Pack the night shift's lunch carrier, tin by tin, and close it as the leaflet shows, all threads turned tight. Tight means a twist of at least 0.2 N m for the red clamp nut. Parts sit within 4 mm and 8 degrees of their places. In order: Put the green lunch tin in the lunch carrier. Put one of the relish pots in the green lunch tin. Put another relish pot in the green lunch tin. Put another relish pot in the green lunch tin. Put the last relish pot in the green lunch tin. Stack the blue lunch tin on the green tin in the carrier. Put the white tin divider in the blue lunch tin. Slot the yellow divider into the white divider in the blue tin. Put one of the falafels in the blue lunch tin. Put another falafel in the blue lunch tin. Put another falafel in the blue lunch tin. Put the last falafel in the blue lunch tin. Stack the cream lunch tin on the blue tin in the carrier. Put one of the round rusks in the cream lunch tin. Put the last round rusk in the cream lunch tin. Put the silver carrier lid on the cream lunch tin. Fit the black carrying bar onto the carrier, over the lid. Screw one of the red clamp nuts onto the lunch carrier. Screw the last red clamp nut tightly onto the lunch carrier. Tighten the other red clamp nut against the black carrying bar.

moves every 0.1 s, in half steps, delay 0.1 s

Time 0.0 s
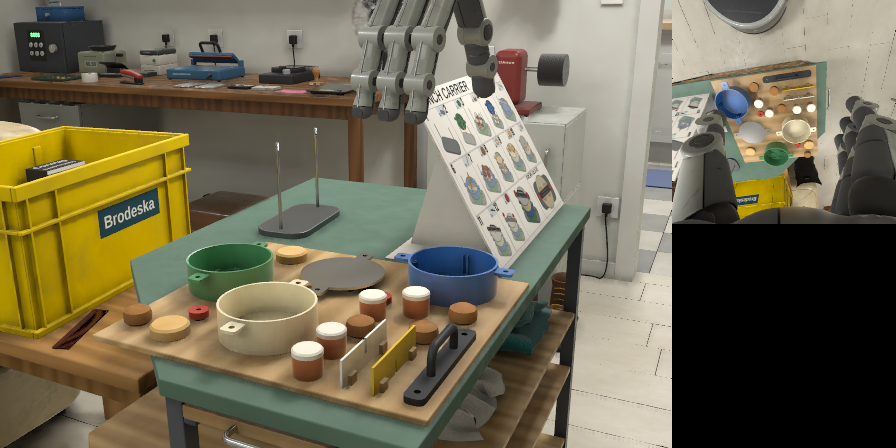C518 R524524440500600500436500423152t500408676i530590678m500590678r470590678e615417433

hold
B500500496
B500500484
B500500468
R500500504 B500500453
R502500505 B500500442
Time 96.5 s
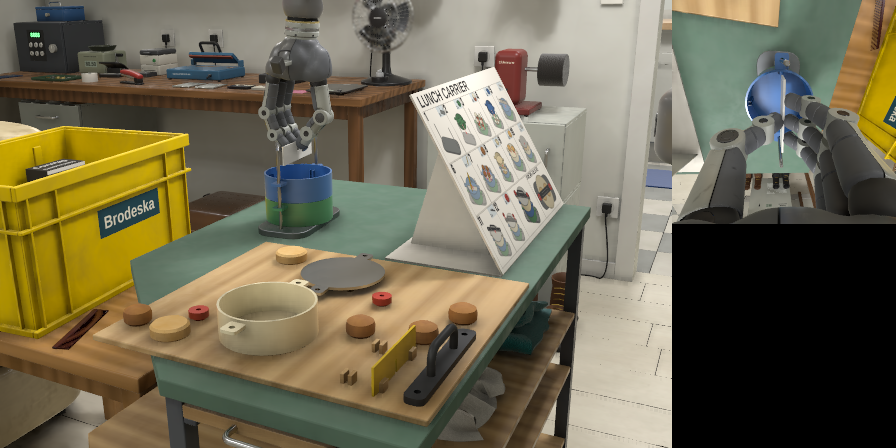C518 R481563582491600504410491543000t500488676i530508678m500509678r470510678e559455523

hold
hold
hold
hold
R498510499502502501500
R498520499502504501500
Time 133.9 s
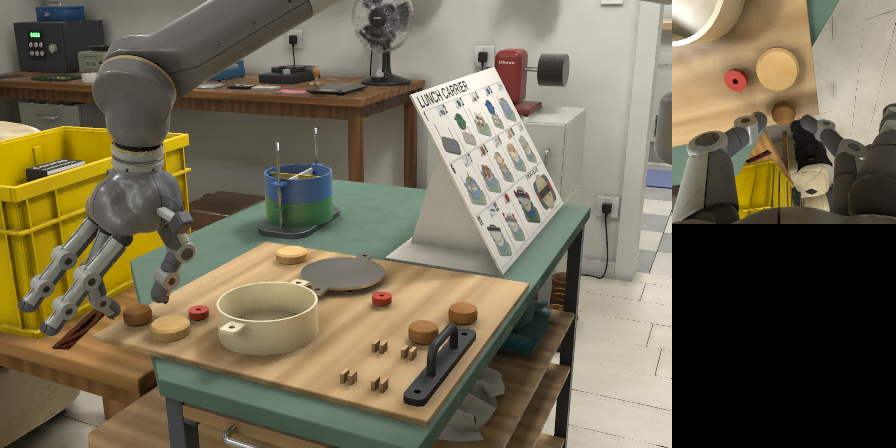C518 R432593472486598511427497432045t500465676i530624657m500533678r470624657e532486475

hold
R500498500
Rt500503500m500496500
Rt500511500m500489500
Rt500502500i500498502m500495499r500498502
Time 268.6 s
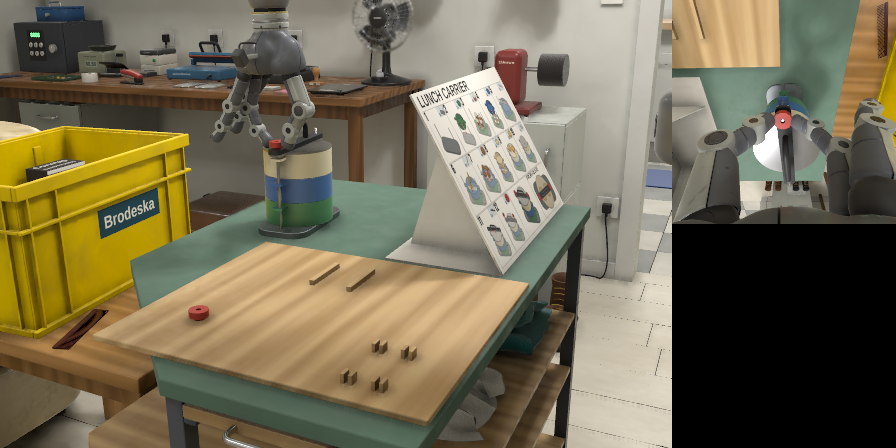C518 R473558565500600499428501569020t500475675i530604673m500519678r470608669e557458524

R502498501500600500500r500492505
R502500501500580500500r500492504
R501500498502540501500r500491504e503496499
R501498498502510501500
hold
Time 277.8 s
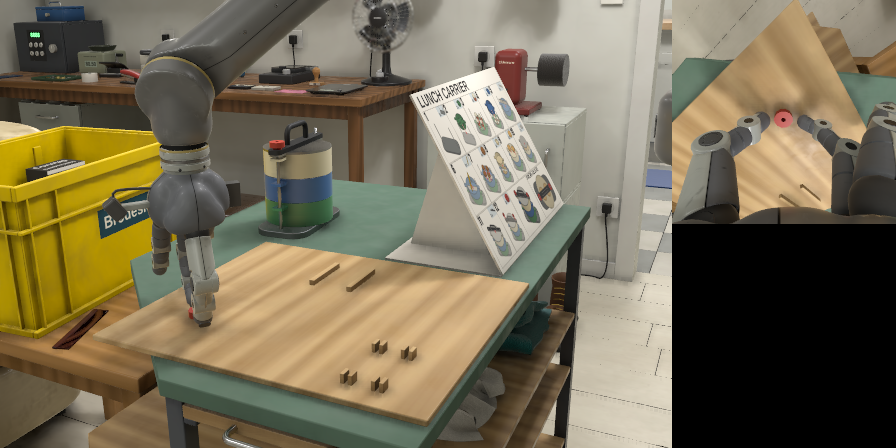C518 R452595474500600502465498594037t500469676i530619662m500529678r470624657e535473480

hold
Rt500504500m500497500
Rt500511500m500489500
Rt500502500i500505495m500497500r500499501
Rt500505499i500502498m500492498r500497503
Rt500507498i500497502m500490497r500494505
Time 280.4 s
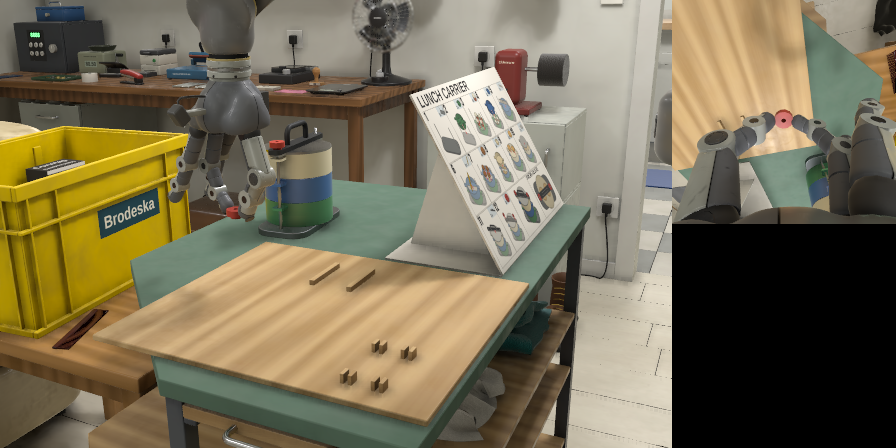C518 R464568514498600502422497563021t500476675i530605672m500521677r470595676e553450506

R536448620499454497500
R536448620500454500500
R536448622500454500500
R536446622501452498500
R536448620501452498500e534508553
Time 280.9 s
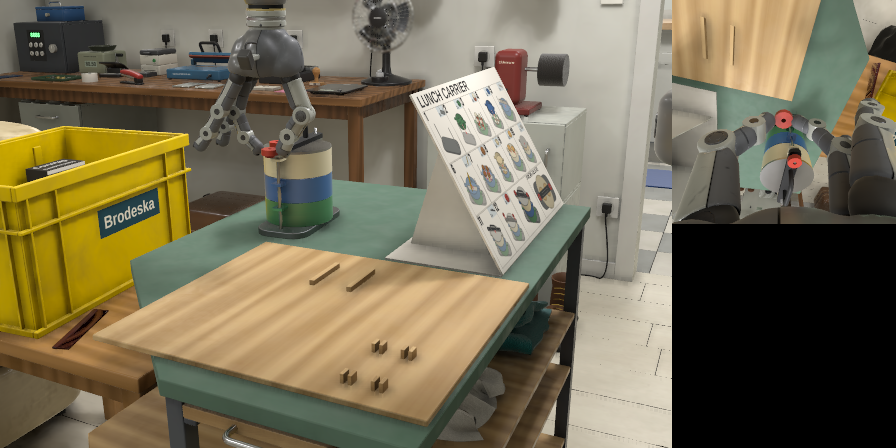C518 R474553547498600501403498523021t500476675i530605672m500521677r470595676e564447522

R536450620500454500500
R538454623500454500500
R536464622501454498500
R534478615501454498500
R530498603501460498500
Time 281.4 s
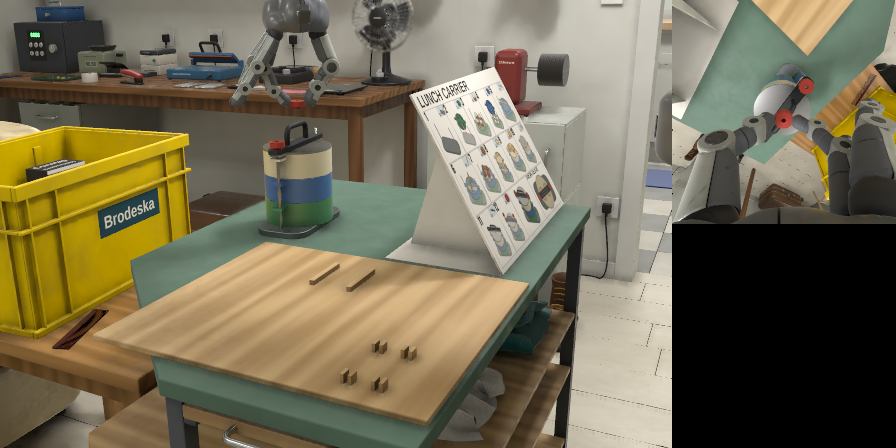C518 R484541581498600499402498478021t500476675i530605672m500521677r470595676e570454535

R526520586500466500500
R517544558500476500500
R509554533503488499500
R503542514
R501524503502498501500
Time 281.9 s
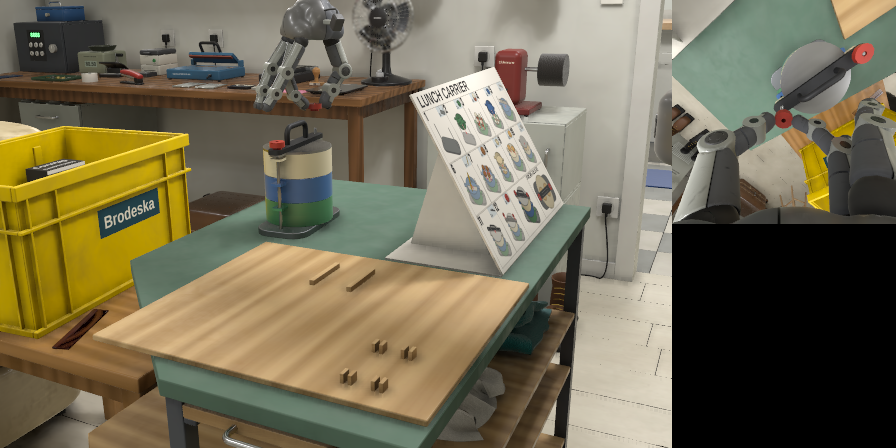C518 R489550598499600499410498456021t500476675i530605672m500521677r470595676e569466541

hold
R500502500
hold
hold
hold
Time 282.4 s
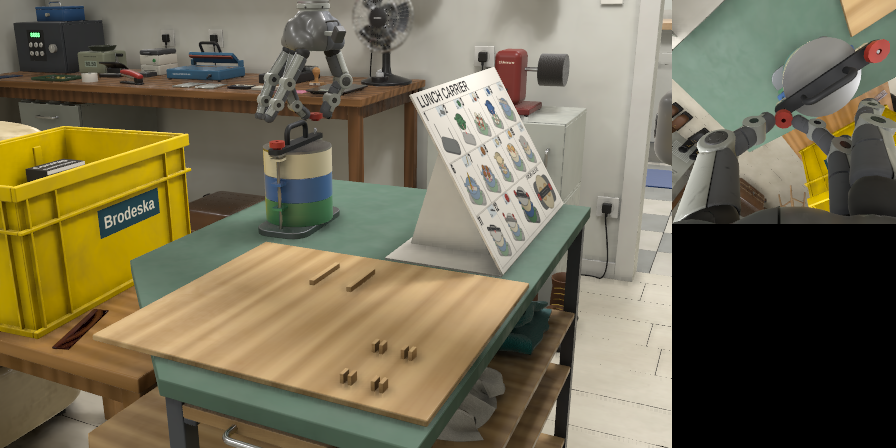C518 R489552598498600499410498456021t500476675i530605672m500521677r470595676e569466542

R500506500
R500516500
R500518500
R499512502
R500510500
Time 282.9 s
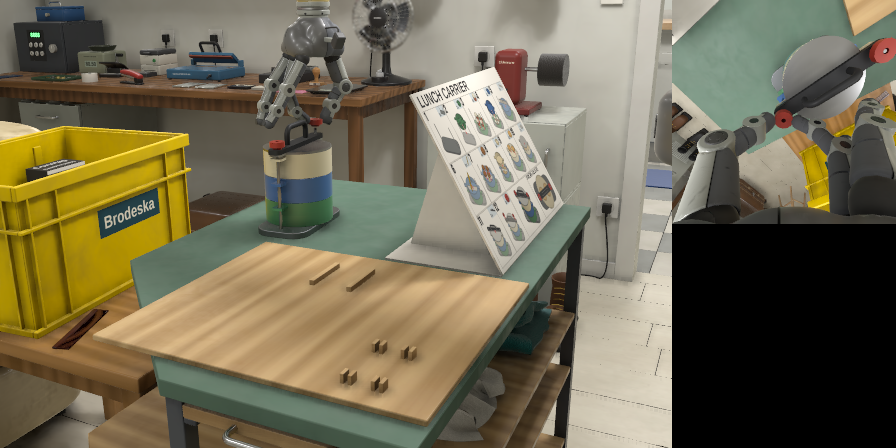C518 R489555599498600499410498456021t500476675i530605672m500521677r470595676e569467542

R500510500
R500510500
R500508500
hold
R500502500
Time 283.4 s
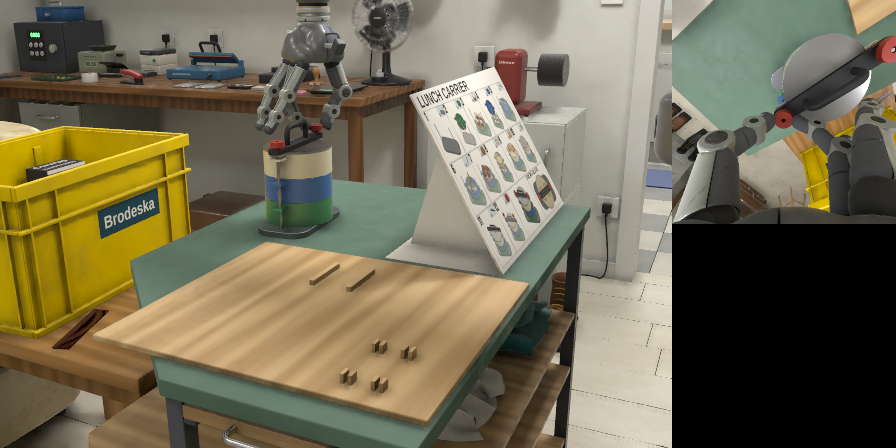C518 R489557599498600499410498456021t500476675i530605672m500521677r470595676e569468542

hold
hold
R501500498500542500500
R501500498500584500500t500507498m500490497r500499500
R500500500500596500500
R502500501500596500500
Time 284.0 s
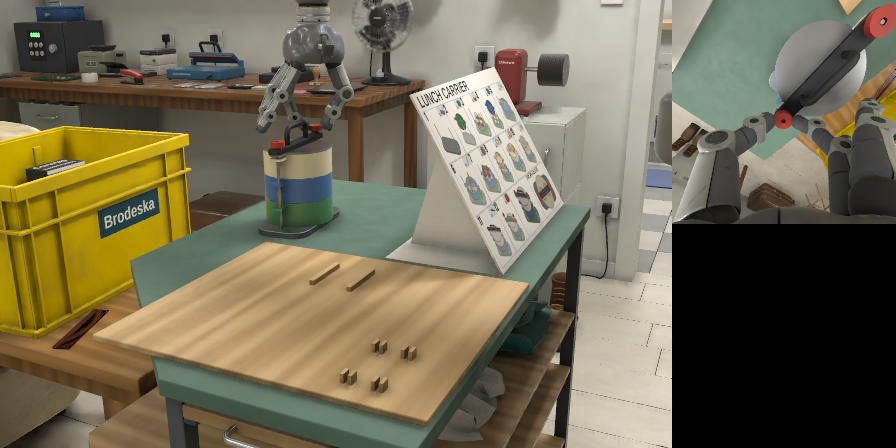C518 R489557598498600500400498495021t500476675i530605672m500520677r470595676e567467541

R503500499499598502500
R503500499499598502500
R502500501500596500500
R503500499500598500500m500488496
R503500499500600500500
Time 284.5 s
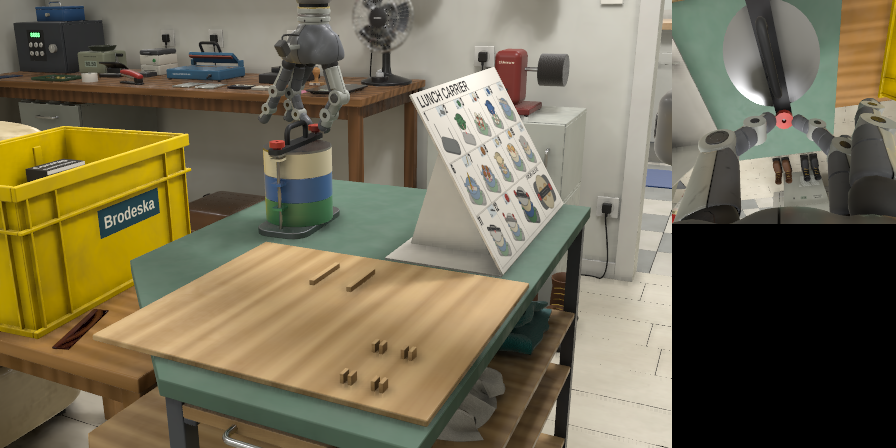C518 R489557598499600501436498577020t500477675i530605672m500521678r470594676e565464537

Rt500503499i500502499m500494498
R500500500498478499500t500499500i500501500m500499500
R498500499496424499500t500498500m500501500
R497500501498404499500t500497500m500502500
R498500499498398499500t500497500m500503500
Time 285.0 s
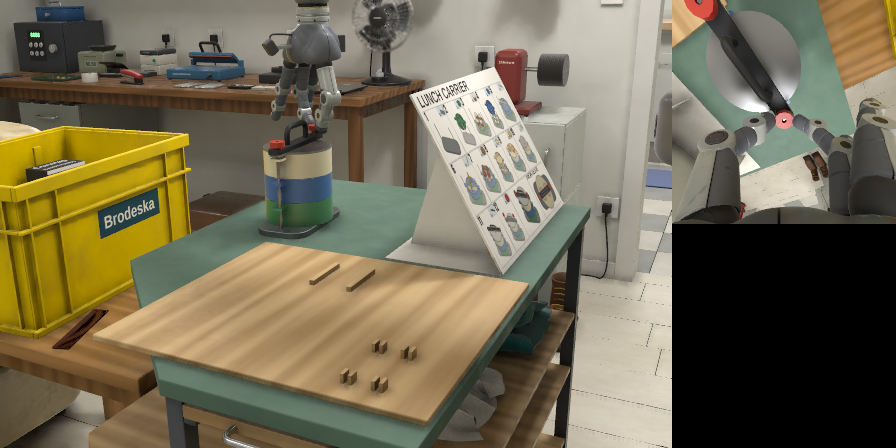C518 R489557598499600500435500576024t500476675i530605672m500522678r470594676e565466538

R501498498500398500500i500502499r500502499
R500500500500400500500m500502500
R500500500501400498500t500504500i500520484m500495500r500530481
R498500499500398500500m500495500
R501502498500408500500
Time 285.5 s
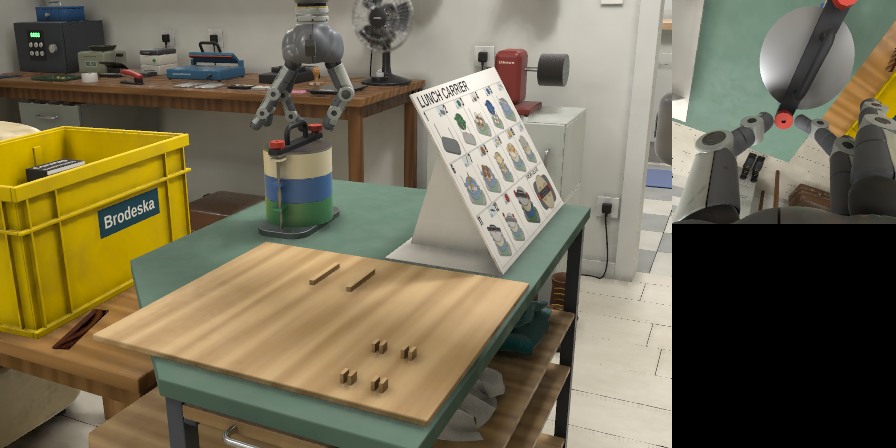C518 R489557598500600499401500489026t500474675i530613666m500523678r470610669e566468540

R500502500500446500500t500501500i500507494m500499500
R498504499500494500500t500503499i500499501m500495498r500499500
R498504499500544500500t500505498i500494505m500490496r500494505
R500502500500582500500t500506498i500493506m500490496r500493506
R500500500500598500500t500508498i500492506m500489497r500492506
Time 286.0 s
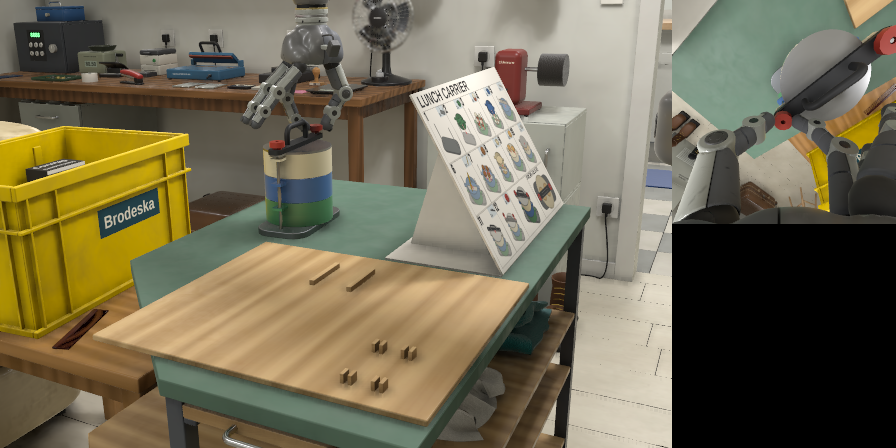C518 R489558598500600499402500478021t500476675i530620660m500520677r470620661e566468540

R500500500500600500500t500507498i500492506r500492506
R500500500500600500500i500492506r500492506
R502500501500602500500i500492505r500492505
R502500501500602500500i500492505m500489496r500492505e498496495
R502500501500600500500i500492505r500492505
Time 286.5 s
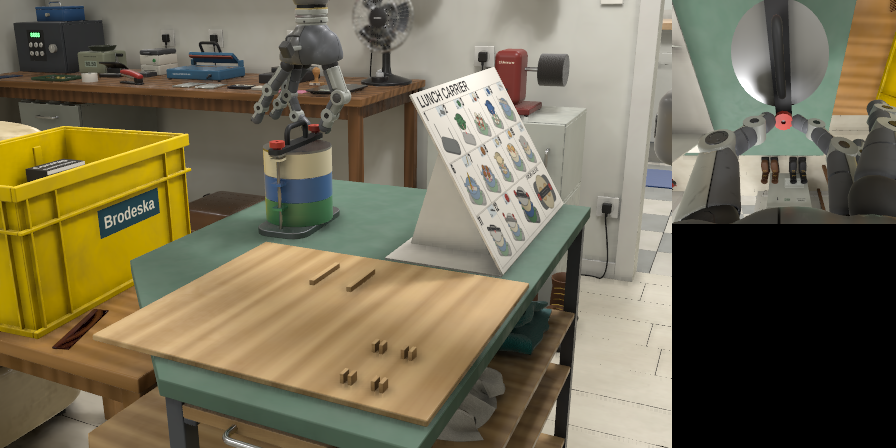C518 R489558598500600500427500568020t500477675i530609669m500520678r470608669e564467538

R502500501500594500500t500505499i500494504m500491497r500494504
R500498500500532500500t500502500i500499500m500496499r500499500
R501498498500450500500t500499500i500504497m500501500r500504497
R501498498500408500500t500498500m500502500
R500498500500398500500t500497500m500503500
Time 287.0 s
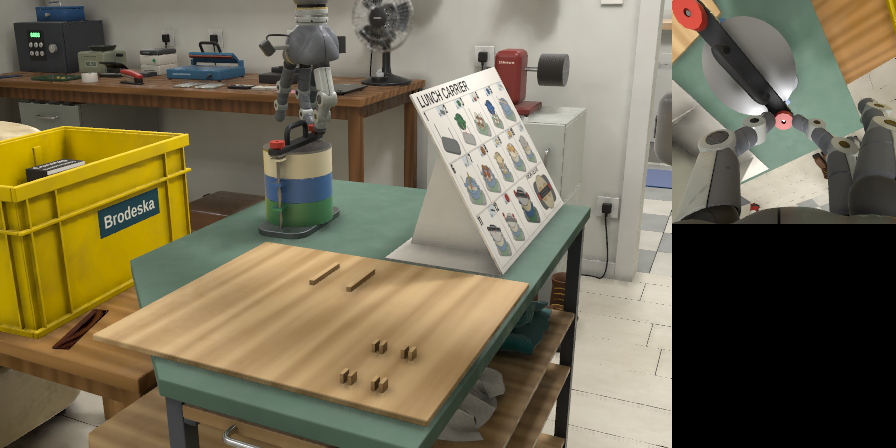C518 R489558598500600500443500582023t500476676i530605671m500522678r470605671e564467537

R500498500500398500500t500496500i500502499m500503500
R500500500500398500500
R501500498500398500500t500503500i500517488m500496500r500518487
R500500500500400500500t500505500m500494500
R500500500500402500500
